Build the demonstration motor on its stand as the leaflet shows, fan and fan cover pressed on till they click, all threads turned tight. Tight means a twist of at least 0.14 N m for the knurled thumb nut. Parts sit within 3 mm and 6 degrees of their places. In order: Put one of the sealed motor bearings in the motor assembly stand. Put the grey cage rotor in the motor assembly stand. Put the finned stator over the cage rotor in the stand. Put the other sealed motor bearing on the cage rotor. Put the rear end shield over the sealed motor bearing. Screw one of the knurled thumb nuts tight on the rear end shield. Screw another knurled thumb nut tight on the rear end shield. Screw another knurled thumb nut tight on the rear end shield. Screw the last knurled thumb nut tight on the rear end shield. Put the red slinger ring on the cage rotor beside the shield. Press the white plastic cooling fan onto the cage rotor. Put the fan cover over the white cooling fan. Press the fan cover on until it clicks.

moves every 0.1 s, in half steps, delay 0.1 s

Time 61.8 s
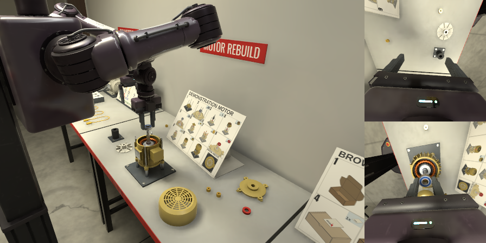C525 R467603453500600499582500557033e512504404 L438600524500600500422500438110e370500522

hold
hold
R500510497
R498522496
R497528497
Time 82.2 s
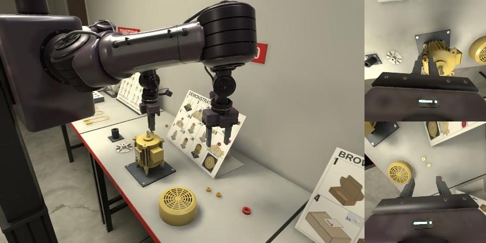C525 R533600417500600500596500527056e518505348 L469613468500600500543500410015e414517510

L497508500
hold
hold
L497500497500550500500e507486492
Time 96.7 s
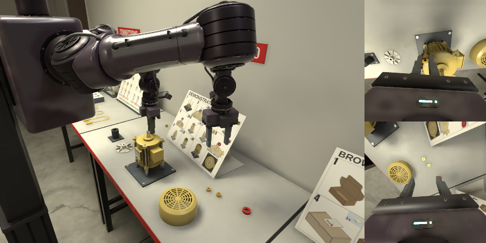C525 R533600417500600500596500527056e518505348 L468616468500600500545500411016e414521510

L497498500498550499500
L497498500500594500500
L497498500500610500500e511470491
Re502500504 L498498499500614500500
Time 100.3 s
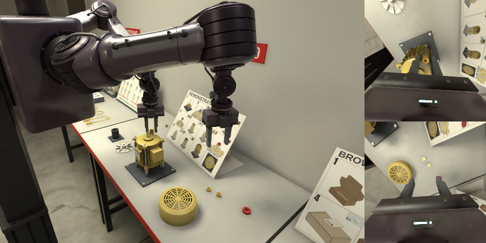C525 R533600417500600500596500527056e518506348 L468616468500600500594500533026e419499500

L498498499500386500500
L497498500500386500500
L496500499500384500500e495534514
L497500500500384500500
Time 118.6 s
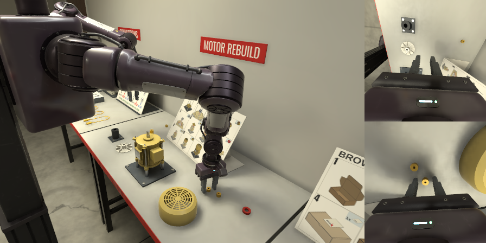C525 R530656421500600500409500459038e522534368 L438599524500600500578500563026e370500522

R498498499500500497462
hold
R497500500500500500500
hold
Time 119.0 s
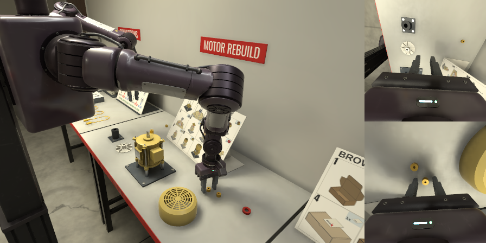C525 R530656421500600500409500459038e522534368 L438599524500600500578500563026e370500522

R498498499
hold
hold
hold
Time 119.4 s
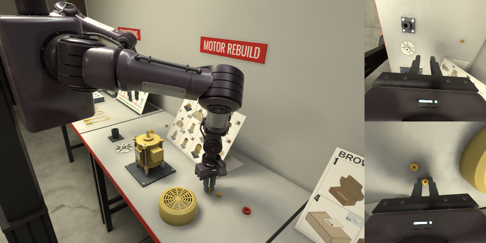C525 R530656421500600500409500459016e522534368 L438599524500600500578500563026e370500522

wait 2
R493472499500496500500
R485444502500490500500
R464424511500474500500
R440414514500458500500
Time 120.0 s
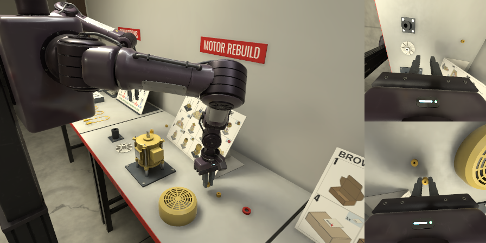C525 R528648422500600500411501453016e522531365 L439599524500600500578500563026e370500522

R422412519500446500500
R412416524497438500500
R405422526497432500500
R403426526499430502500e500460543
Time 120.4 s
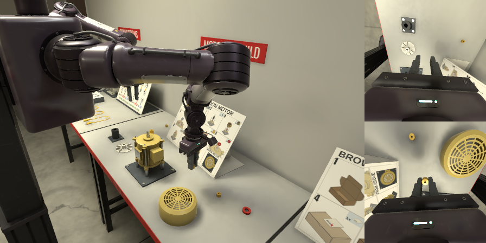C525 R510629427501600500439501421016e522522364 L438599524500600500578500563026e370500522

R400430527500428500500
R398434528500426500500
R396438528499426502500
R396442528499426502500
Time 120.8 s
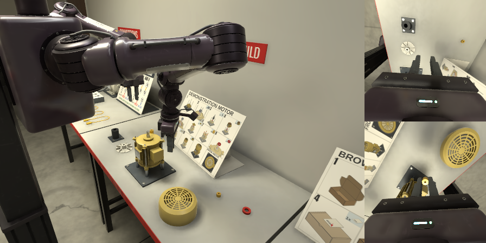C525 R489614433501600501491501400016e522513374 L438599524500600500578500563026e370500522

R400458527500428500500
R410478525500434500500
R436504516500454500500
R467524508500476500500e487508542
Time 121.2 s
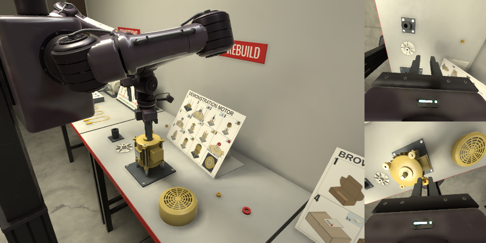C525 R468607439501600500542500409016e518508392 L438599524500600500578500563026e370500522

R489520501e494506519
R497506497502498501500
hold
hold
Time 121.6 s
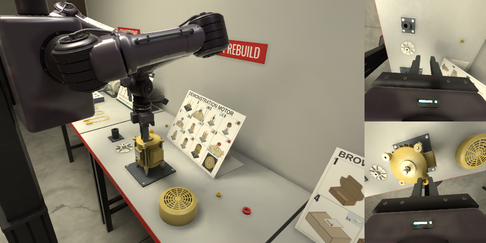C525 R465610440500600501548500413016e516509398 L438599524500600500578500563026e370500522

hold
hold
R501500498
hold
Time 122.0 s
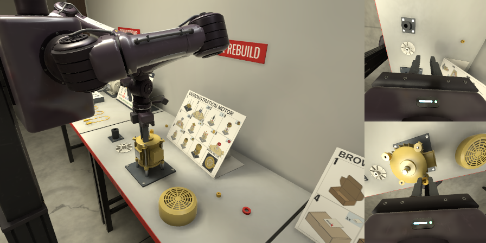C525 R465610440500600501548500412016e516509398 L438599524500600500578500563026e370500522

hold
hold
R500504494500482500500
R498508493499468502500
R497514495499474502500
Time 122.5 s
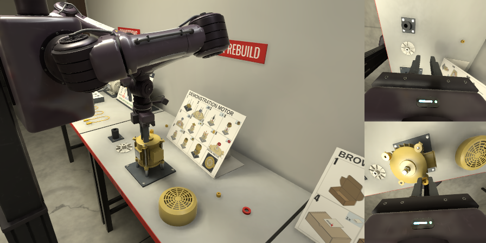C525 R465611440500600500556500417016e516509398 L438599524500600500578500563026e370500522

R498518496500486500500
R500516497
R500512497
R500506497
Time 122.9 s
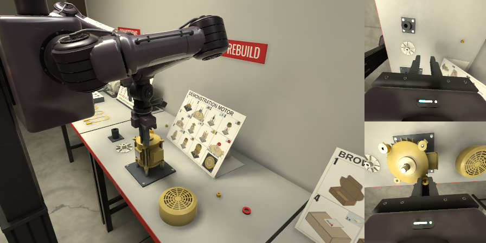C525 R465614439500600500564500423016e516511398 L438599524500600500578500563026e370500522

hold
hold
R500502497500548500500
R500502497500598500500
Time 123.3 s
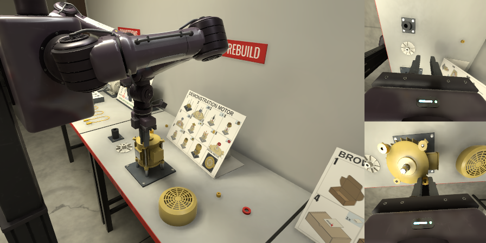C525 R465615439499600500564500423016e516511399 L438599524500600500578500563026e370500522

R500502497500614500500
R500502497500616500500
R500502497500618500500e503516497
R500502497500618500500
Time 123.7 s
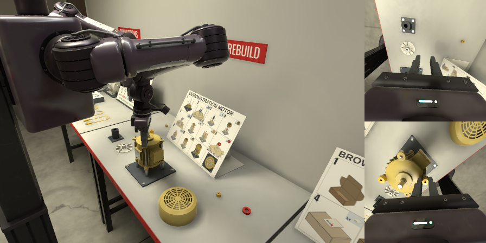C525 R465615439500600500489500401016e517516397 L438599524500600500578500563026e370500522

R500502497500616500500e500508500
R500502497500616500500e499500502
R500502497500616500500
R500502497500618500500e500508500
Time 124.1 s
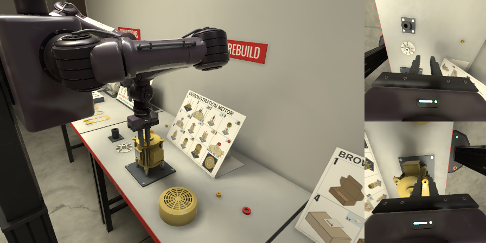C525 R465615439500600500416500445016e517517397 L438599524500600500578500563026e370500522

R500502497500616500500e496490507
R500502497500616500500
R500502497500616500500e500510500
R503502497500616500500e497496503
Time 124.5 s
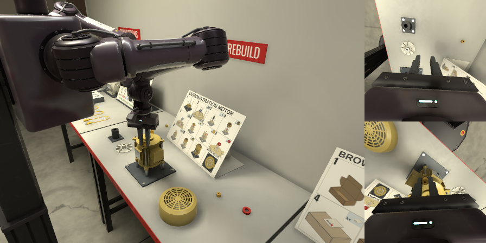C525 R465615439500600500405500531016e517517397 L438599524500600500578500563026e370499522

R501502496500616500500
R501502496500616500500e501514496
R501502496500618500500e499496502
R501502496500618500500e497494503
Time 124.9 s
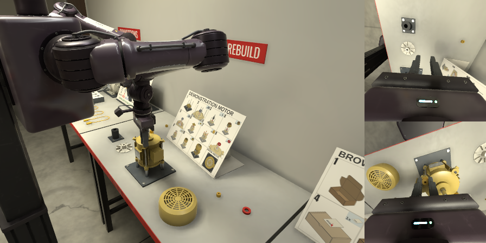C525 R465615439500600500463500593016e518518396 L438599524500600500578500563026e370500522

R501502496500616500500
R501500496500616500500e500498500
R501500496499616502500e497494503
R501500496500616500500
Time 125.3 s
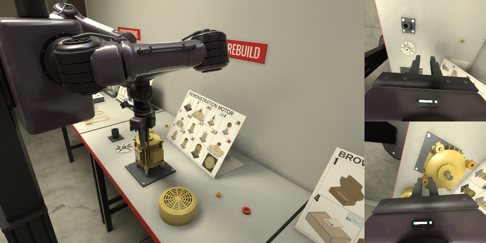C525 R465615439500600500549500587016e517517397 L438599524500600500578500563026e370500522

R501500496500616500500e501504498
R501500496500616500500e499494502
R501500496500616500500e500500500
R501500496500608500510
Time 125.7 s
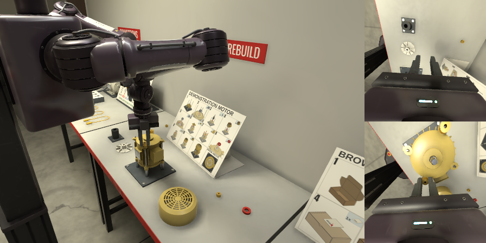C525 R465615439500600500599500517016e517517397 L438599524500600500578500563026e370500522

R501500496500566500500
R501500496500522500500
hold
hold
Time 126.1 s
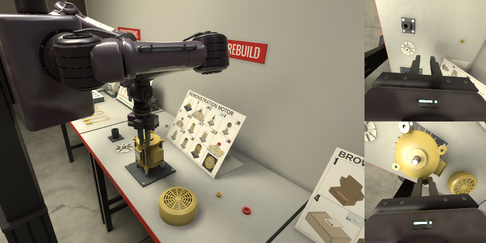C525 R465615439500600500594500466016e518520396 L438599524500600500578500563026e370499522

hold
R498500499500492500500
R498498499500452500500
R498498499500408500500e496480507
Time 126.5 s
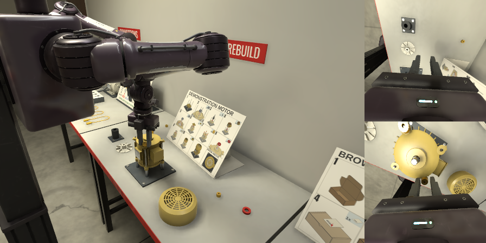C525 R465615439500600500595500468026e518520396 L438599524500600500578500563026e370499522

R498498499500388500500
R500498497500384500500
R500498497500384500500e496478505
R500500497500384500500
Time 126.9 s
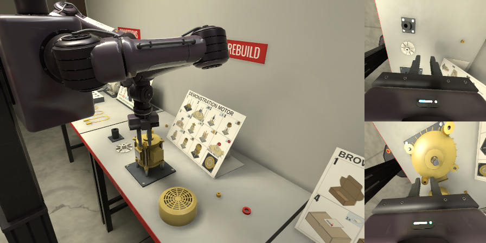C525 R465615439500600500590500544026e517516398 L438599524500600500578500563026e370499522

R498500499500384500500e495476509
R498498496500384500500
R500498497502386501500
R500500497502386501500e489476506
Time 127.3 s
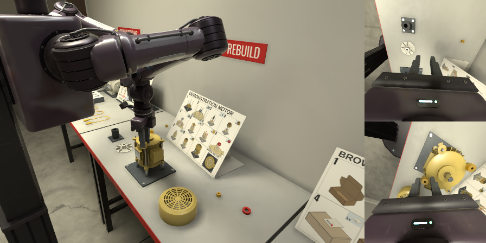C525 R465615439500600499522500598026e516510400 L438599524500600500578500563026e370499522

R500500497500384500500
R498498499500384500500
R498498499500386500500e488474511
R500498497501386498500
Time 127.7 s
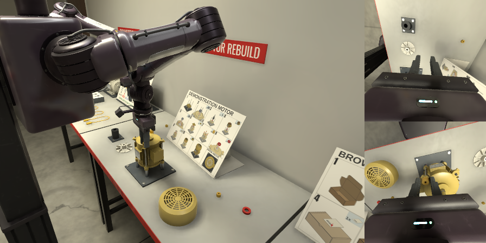C525 R465615439500600499438500579026e514505401 L438599524500600500578500563026e370500522

R500498497502386501500
R500500497500384500500e491476508
R500500497500384500500
R500498497500384500500e482472511
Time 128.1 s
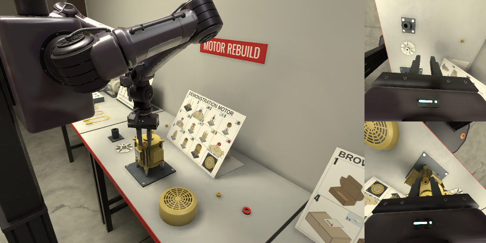C525 R465615439500600500400500502026e511499404 L438599524500600500578500563026e370500522

R500498497500384500500
R498498499500386500500
R498500496502386501500
R500500497502384501500e497494500
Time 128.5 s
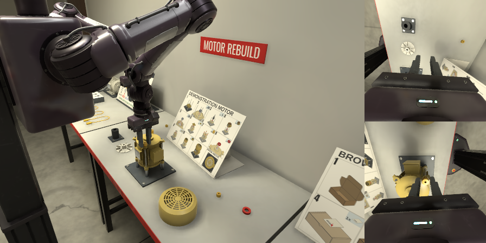C525 R465615439500600500435500424026e507494406 L438599524500600500578500563026e370500522

R500498497500384500500
R500500497500386500500e502504501
R500500497500386500500
R500500497500392500500
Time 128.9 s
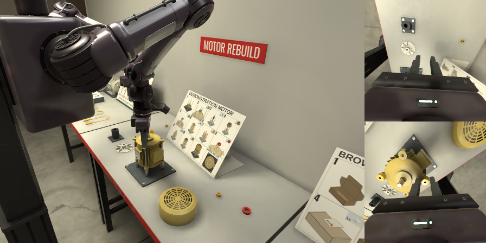C525 R465615439500600500528500404026e505492407 L438599524500600500578500563026e370500522

R500498497500432500500
R500498497500478500500
hold
hold
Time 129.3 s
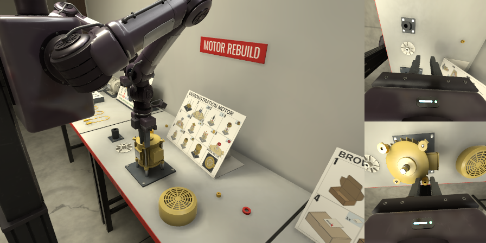C525 R465615439500600500564500423026e504490408 L438599524500600500578500563026e370500522

hold
hold
R498500496
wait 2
R500498497
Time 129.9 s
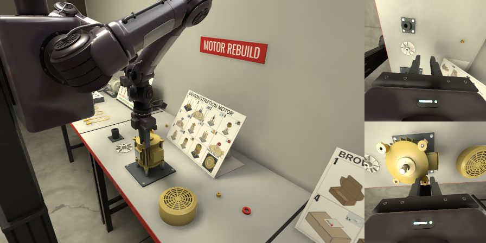C525 R465615439500600500564500423026e504490408 L438599524500600500578500563026e370500522

hold
R500498497500500500474
hold
hold
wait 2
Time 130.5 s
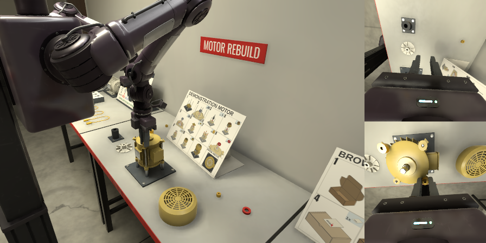C525 R465615439500600500564500423017e504490408 L438599524500600500578500563026e370500522

hold
R501500496500508500500
R501500496500548500500
R501500496500592500500
R501500496500612500500
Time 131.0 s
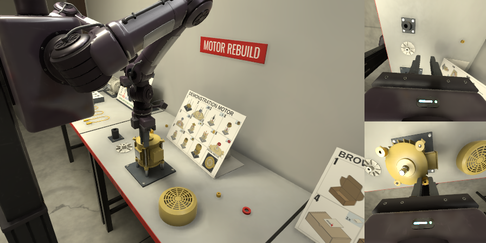C525 R465615439500600500551500414017e505491407 L438599524500600500578500563026e370500522

R501500496500616500500
R501500496500616500500
R501500496500616500500e512526492
R501500496500614500500
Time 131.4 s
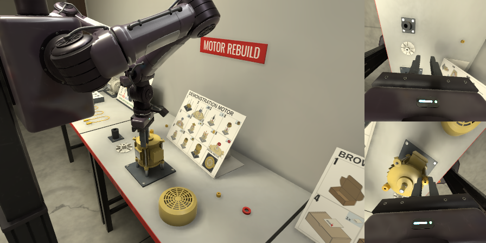C525 R465615439500600500467500406017e510498404 L438599524500600500578500563026e370500522

R501500496500616500500
R501500496500616500500
R501500496500616500500e512524492
R501500496500614500500
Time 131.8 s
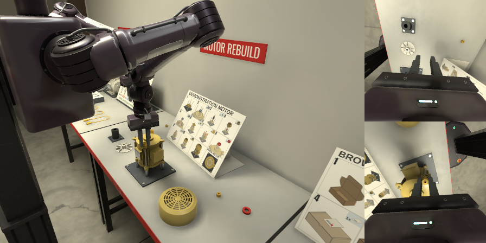C525 R465615439500600500406500466017e513503401 L438599524500600500578500563026e370500522

R501500496500614500500
R501500496499616502500
R501500496499616502500e507522492
R501500496500616500500
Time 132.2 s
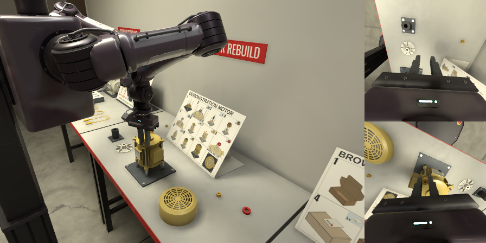C525 R465615439500600500414500551017e515509399 L438599524500600500578500563026e370500522

R501500496500616500500
R501500496500616500500e505520494
R501500496500616500500
R501500496500614500500
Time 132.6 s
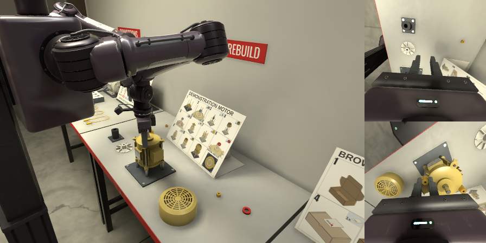C525 R465615439500600500486500599016e517514398 L438599524500600500578500563026e370500522

R501500496500614500500
R501500496500616500500e504520493
R501500496500616500500e500502500
R501500496500616500500e498490506
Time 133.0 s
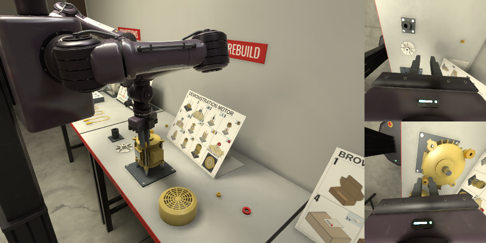C525 R465615439500600500567500574016e518519396 L438599524500600500578500563026e370500522

R500500497500614500500
R500500497500614500500
R501500498500608500510e504518493 Le504502498
R501500498500566500500
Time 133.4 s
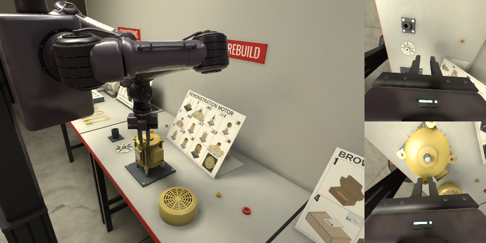C525 R465615439500600500600500495016e518520396 L438600524500600500578500563026e370499522

R503500497500522500500
hold
R498500499502492501500
R498498499500452500500
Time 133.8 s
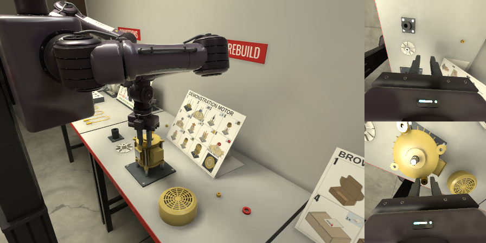C525 R465616439500600500594500466026e518521396 L438599524500600500578500563026e370499522

R498498499500408500500e496482507
R498498499500388500500
R498498499500384500500
R498498499500384500500e495476509
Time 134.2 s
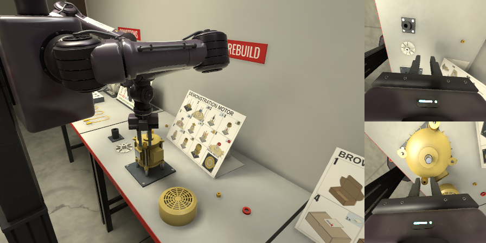C525 R465616439500600500597500523026e518518397 L438599524500600500578500563026e370499522

R498498499500384500500
R500498497501384498500
R500498497501386498500e495476506
R500498497500386500500
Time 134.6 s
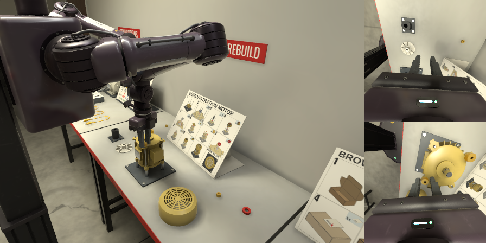C525 R465615439500600500543500590026e516513398 L438599524500600500578500563026e370499522

R498498499500384500500
R500500497500384500500e491476508
R500500497500386500500
R498498499500386500500
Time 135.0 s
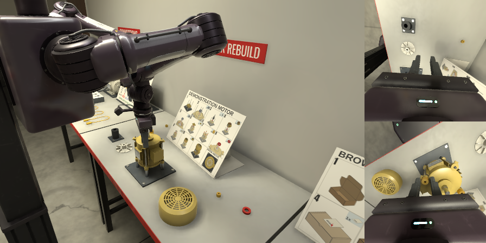C525 R465616439500600500457500590026e515508400 L438599524500600500578500563026e370499522

R500498497500384500500e489474509
R500498497500384500500
R498498499500386500500
R500500497500386500500e486474509
